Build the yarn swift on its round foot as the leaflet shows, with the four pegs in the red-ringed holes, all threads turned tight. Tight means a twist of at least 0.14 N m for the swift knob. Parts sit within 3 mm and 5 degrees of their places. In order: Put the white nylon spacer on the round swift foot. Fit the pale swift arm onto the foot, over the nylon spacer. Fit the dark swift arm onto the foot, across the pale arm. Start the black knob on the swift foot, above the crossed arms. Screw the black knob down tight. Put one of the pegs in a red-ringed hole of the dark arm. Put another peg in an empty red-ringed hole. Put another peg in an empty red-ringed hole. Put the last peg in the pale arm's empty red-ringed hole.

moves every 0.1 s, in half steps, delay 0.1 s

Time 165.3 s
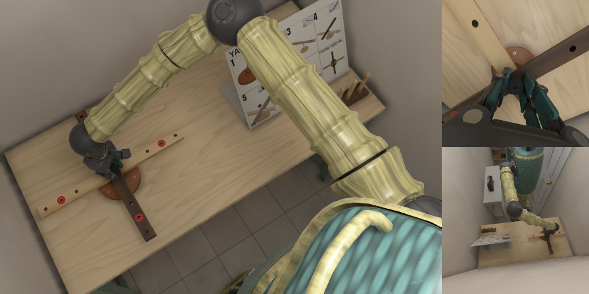C568 R412799354500600500463500407028e504672389

R502500503500604500500e493484493
R502500503500604500500
R502500503500606500500e487480487
R503500505500606500500
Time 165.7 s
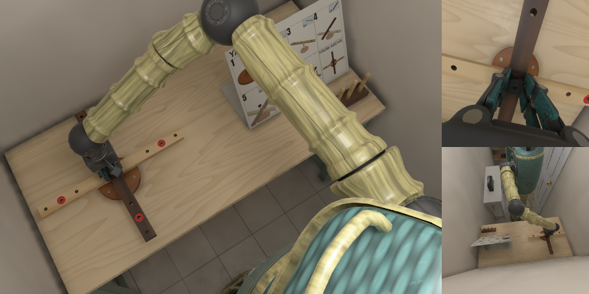C568 R412800353500600500408500460028e501668387

R505500504500604500500e490476488
R505500504502604499500e489476486
R505500504502604499500
R507500503502604499500e482472479
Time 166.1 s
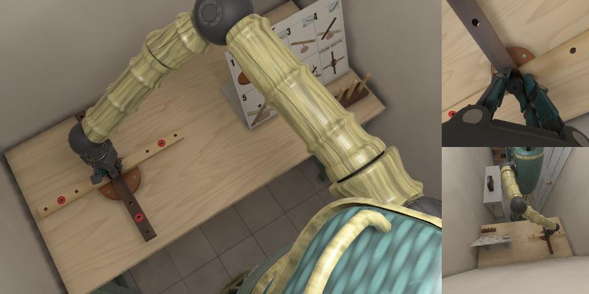C568 R412800354499600499407500536028e499663384

R507500503502606499500
R507498503500604500500e479470475
R507498500499604498500
R507498500501604497500e476472470
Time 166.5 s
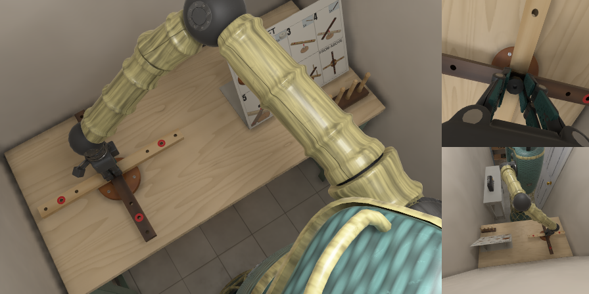C568 R412800354499600499458500591028e495657379

R507498500501604497500
R507498500499606498500
R506498498499604498500e471468459
R506498498501604497500e473470458
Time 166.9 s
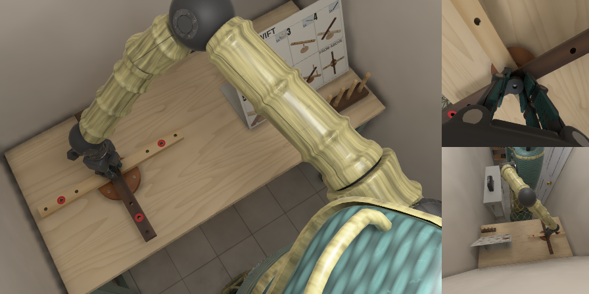C568 R412800354499600500534501594028e489651372

R506498498499604498500
R505498497500604500500
R505498497499604498500e469470448
R505498497499606498500e471476452
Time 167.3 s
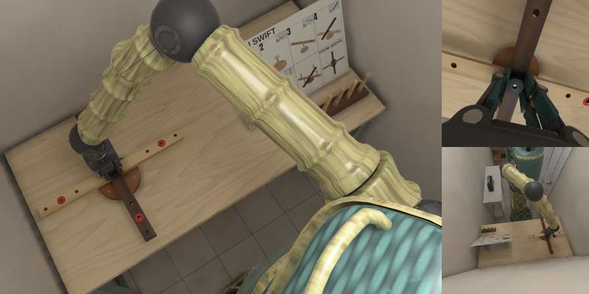C568 R412800354499600500590501543028e483644362

R503496498500604500500
R502496496500604500500e470480446
R502496496500604500500
R502496496500604500500
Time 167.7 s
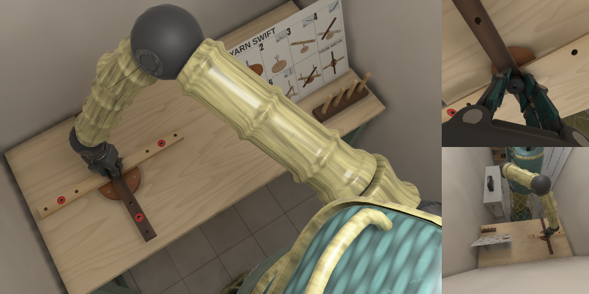C568 R412800354500600500594500467028e476640351

R501496497500578500500
R501496497500536500500
hold
hold
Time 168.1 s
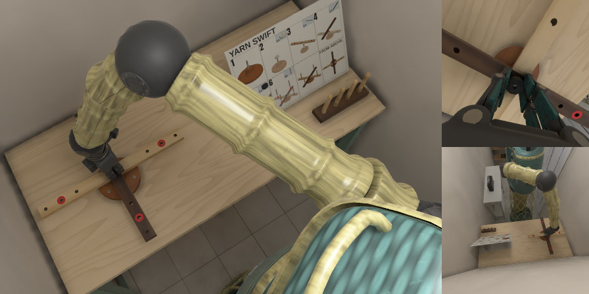C568 R412800354500600500571500430028e472638342

R501496497500498500515e509500513
R501496497500488500500e515504526
R502496499500456500500e523508543
R501500502500424500500
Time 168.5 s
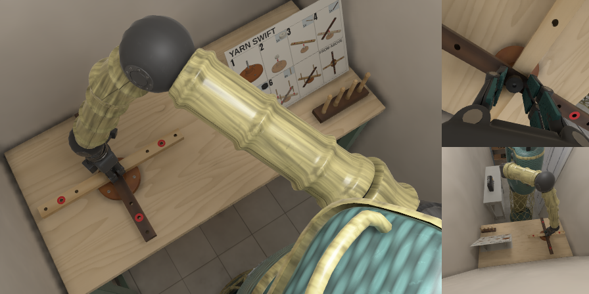C568 R412799354500600500577500436043e473638345

R499502503500406500500
R500500500499396498500e532524560
R499500498499392498500
R501500502500392500500e534526557
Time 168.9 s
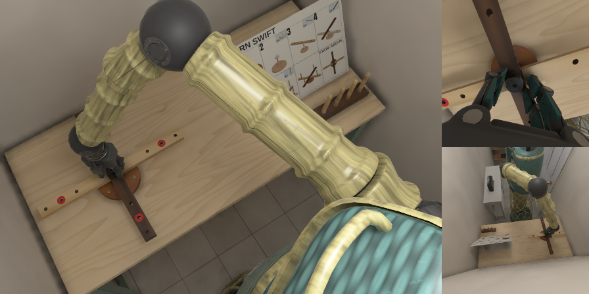C568 R412799354500600500600500504043e479642356

R502500499500398500500
R500500500500406500500
R499500498500406500500
R500500500500400500500
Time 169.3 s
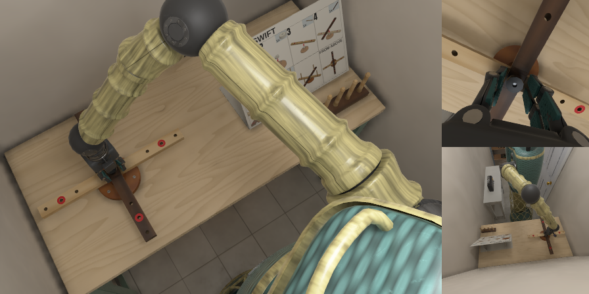C568 R412800354500600500569500572043e486647367

R502500499500394500500
R502500499500392500500e528534539
R500500500500392500500
R500502500500392500500e527534535
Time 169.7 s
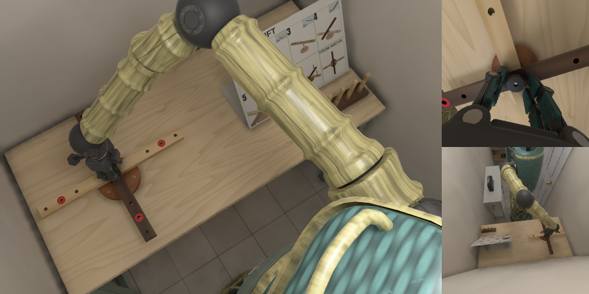C568 R413800354500600500496500600043e491653375

R500500500500392500500
R500500500502394499500e522530526
R500500500502396499500
R502502499500396500500e517526520
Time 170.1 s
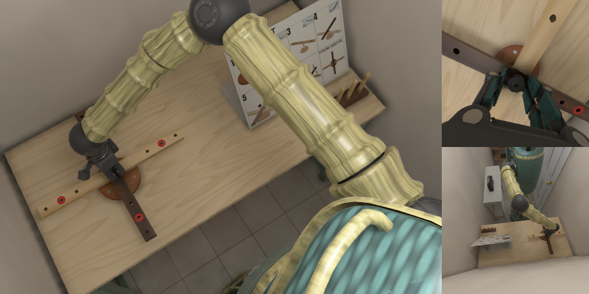C568 R412800354500600500424500565043e497660382

R500500500500396500500
R500500500500398500500e516526518
R499500498500398500500
R500500500499398498500e514524515
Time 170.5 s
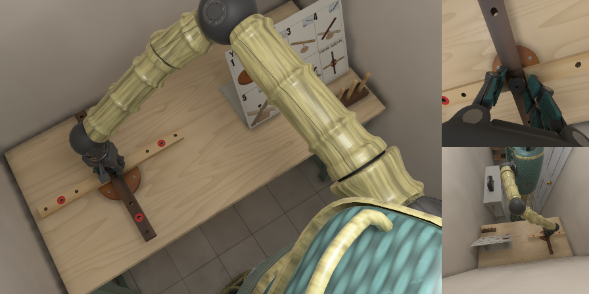C568 R412800354500600500400500493043e500665386

R500500500500396500500
R499500498500396500500e512518511
R502500499502396499500e508520509
R502500499500396500500
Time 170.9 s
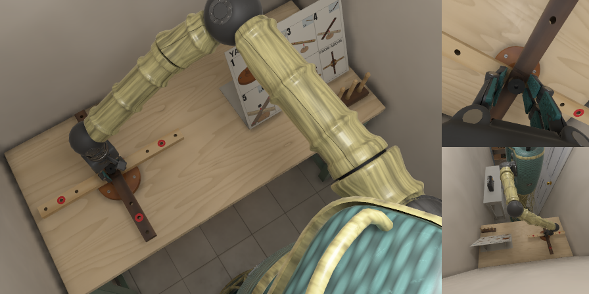C568 R412800354500600500435500424043e503670388

R500500500500398500460e511518510
R500500500500426500460
R499502498500466500460
R501500502500520500490
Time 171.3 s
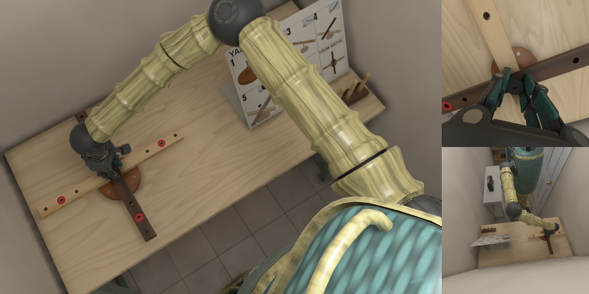C568 R412800354500600500492500400028e505673390

R503500501500570500490e495492496
R503500501500598500490
R503500501500604500490e493484493
R503500501500604500500
